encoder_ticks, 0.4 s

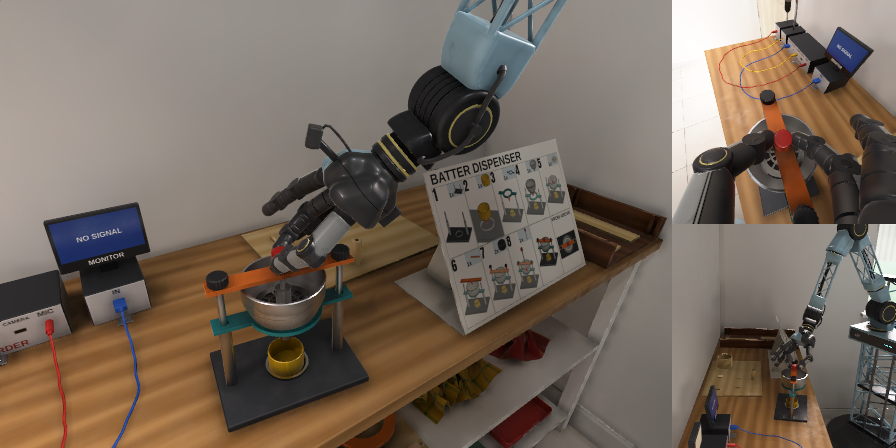R joints 18 27 7 133 125 31 -70, 696 -5 227, 65 33 -68, 45 -89 0, 18, tips 0 -23 175, 30 94 176, 0 18 178, -30 95 176. Torso joints 547. Camera 465 406 520, 32 -82 -47, -93 -37 2
2255,2356,2128,3558,3466,2398,1257,18,0,-23,175,30,94,176,0,18,178,-30,95,176,547

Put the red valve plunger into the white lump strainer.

2248,2368,2121,3559,3482,2407,1239,4,0,-5,168,30,94,176,0,-9,165,-30,95,177,547
